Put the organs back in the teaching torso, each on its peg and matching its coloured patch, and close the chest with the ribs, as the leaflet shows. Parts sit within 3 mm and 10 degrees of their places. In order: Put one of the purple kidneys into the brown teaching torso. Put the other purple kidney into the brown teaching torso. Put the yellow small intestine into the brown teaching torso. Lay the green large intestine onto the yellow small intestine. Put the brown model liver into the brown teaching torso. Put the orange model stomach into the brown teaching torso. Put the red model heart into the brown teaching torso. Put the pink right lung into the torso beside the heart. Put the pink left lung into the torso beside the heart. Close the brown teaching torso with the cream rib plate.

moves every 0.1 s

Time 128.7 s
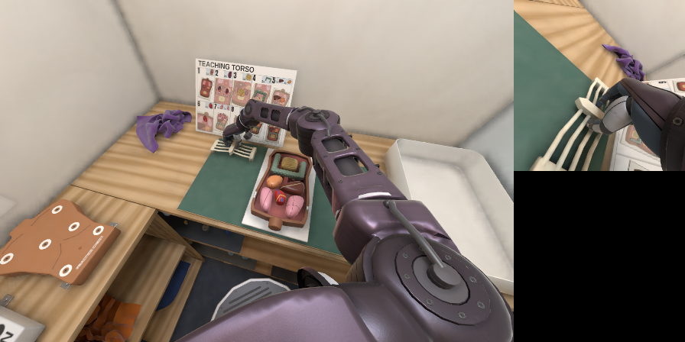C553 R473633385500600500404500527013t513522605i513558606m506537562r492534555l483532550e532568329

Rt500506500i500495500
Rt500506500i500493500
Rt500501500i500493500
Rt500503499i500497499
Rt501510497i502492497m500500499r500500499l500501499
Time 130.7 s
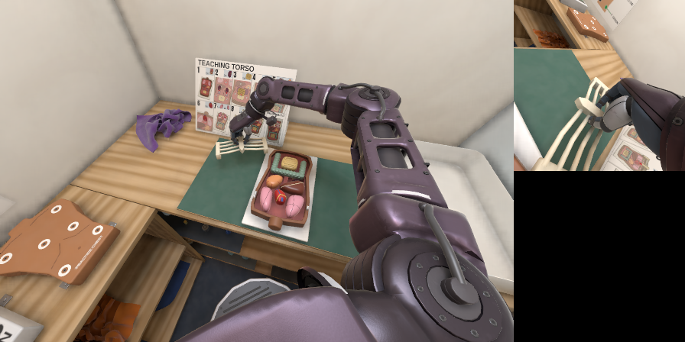C553 R485612366500600501402501481007t513526605i513553605m506538553r491535548l482535543e553555328

R530500453499460500500l500501500e524502492
R530500452499460500500e522499492
R530499451499459500500e520497492
R530499452499460499500e517492493
R529500454499460499500e512485496
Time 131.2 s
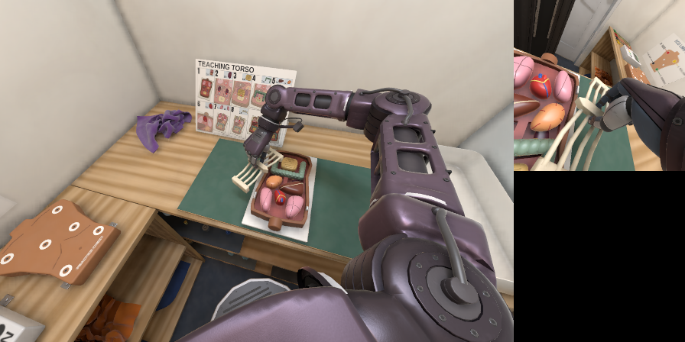C553 R501613343500600501436501423007t513526605i513553605m506538553r492536547l482535543e564555324

R527500457499459500500
R524500461499459500500
R521500465499459499500e494471501
R518499470499459499500e484461504
R515499475499460499500e480463504
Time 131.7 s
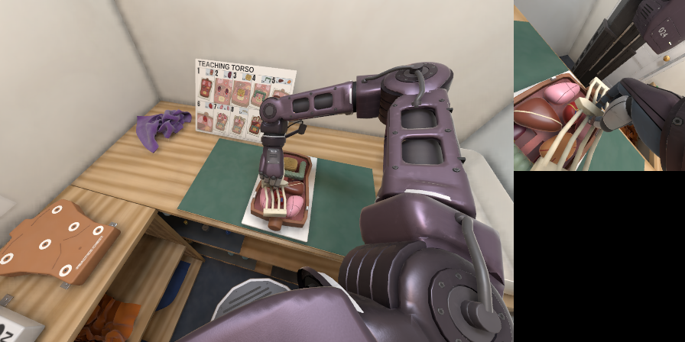C553 R512613325500600501501501400007t513526605i513553605m506538553r492536547l482535543e563543324

R512500479499460499500e477470504
R510499484500460500500e473474504
R506499489500460500500e472476503
R503499493500462499500e470481503
R501499496500465499500e473485502
